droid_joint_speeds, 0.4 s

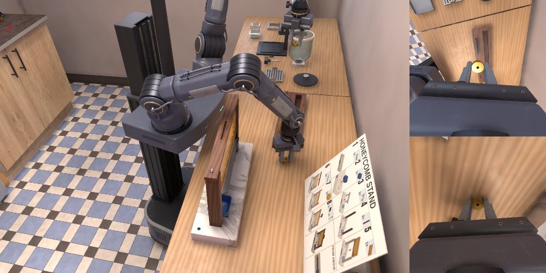R joints -16 72 5 82 -40 40 -76, 492 5 14, 0 0 -100, -79 -62 0, 27. L joints -40 10 -63 99 -10 69 70, 382 376 336, 0 0 -100, 100 -2 0, 27. Torso joints 577. Base. Camera 696 -937 981, -39 64 -66, 88 47 -6

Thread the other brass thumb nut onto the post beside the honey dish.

[-0.01, -0.12, 0.03, 0.06, 0.03, 0.06, -0.01, 0.83, -0.35, -0.18, 0.03, 0.17, -0.21, 0.04, 0.50, 0.83, 0.000, 0.000, 0.000, 0.000]
